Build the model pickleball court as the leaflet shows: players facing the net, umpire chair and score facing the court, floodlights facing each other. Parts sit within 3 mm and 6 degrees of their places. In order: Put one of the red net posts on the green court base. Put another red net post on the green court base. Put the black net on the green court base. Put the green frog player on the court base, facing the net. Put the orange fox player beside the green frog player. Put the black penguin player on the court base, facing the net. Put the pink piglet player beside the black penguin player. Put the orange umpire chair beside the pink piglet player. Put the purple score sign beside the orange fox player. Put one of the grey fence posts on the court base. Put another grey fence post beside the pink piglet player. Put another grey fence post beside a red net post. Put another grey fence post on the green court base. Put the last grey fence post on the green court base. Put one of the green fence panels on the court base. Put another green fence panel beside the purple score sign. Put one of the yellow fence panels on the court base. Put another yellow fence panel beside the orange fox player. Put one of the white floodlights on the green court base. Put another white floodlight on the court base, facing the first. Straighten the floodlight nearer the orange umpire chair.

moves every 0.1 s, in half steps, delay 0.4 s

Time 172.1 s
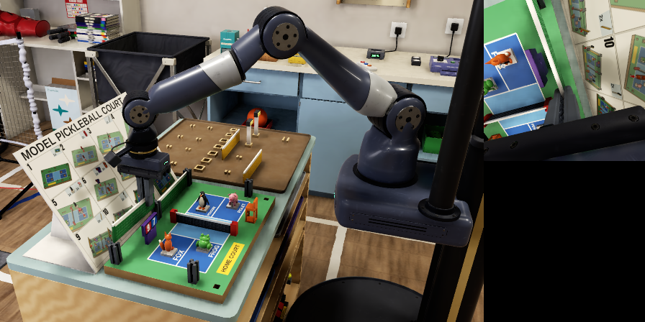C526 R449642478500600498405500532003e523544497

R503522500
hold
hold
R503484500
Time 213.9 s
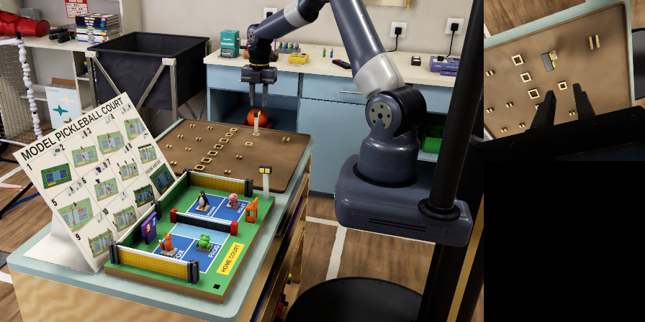C526 R517628620500600499595500470030e561525563

hold
R500498497502498499500
hold
R502498499500500500500
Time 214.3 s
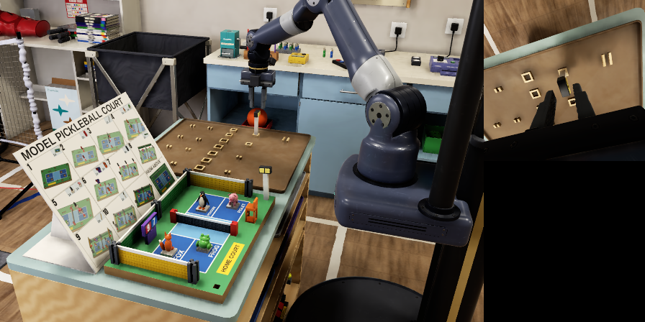C526 R516634629500600499595500470030e559532570

R502502499
R502512499
R500524497
R500532497
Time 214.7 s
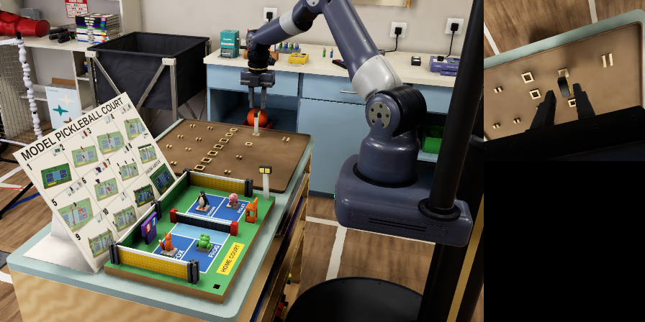C526 R516634629501600500596499471030e559532570

R500532500
R500520500
R502510499
R502504499
